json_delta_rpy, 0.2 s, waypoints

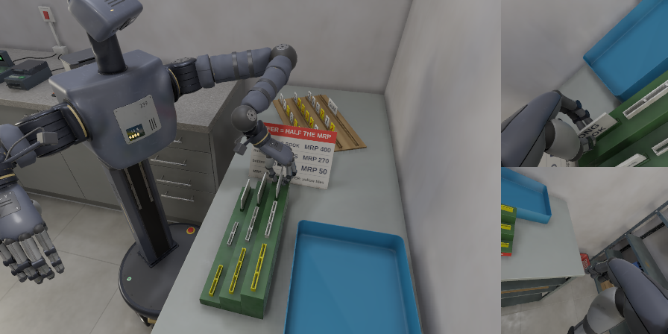R 369 -360 1155, 0 0 -100, 98 -17 0, 96, tips 15 -12 123, 21 106 124, 4 106 125, -13 107 122, -28 104 102. L 493 211 1007, 3 4 -100, -90 -43 -4, 14, tips 15 -32 125, 24 -61 125, 7 -61 125, -10 -42 59, -22 -40 53. Base. Camera 884 -344 1641, -51 55 -66, 74 67 -1

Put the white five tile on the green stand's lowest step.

{"right": {"position": {"x": -0.4, "y": 0.4, "z": 0.3}, "rotation": {"roll": 0.2, "pitch": 0.0, "yaw": 0.4}, "thumb": {"thumb_x": -0.1, "thumb_y": 0.0, "thumb_z": 0.0}}, "left": {"position": {"x": 0.1, "y": -0.1, "z": 1.9}, "rotation": {"roll": 0.2, "pitch": 0.0, "yaw": -0.2}, "grip": 0.16, "thumb": {"thumb_x": 0.1, "thumb_y": 0.8, "thumb_z": 0.0}, "index": {"index_x": 0.1, "index_y": -1.0, "index_z": 0.0}, "middle": {"middle_x": 0.0, "middle_y": -0.8, "middle_z": 0.0}, "ring": {"ring_x": 0.0, "ring_y": 1.0, "ring_z": 5.0}, "little": {"little_x": 0.0, "little_y": 1.0, "little_z": 2.0}}}
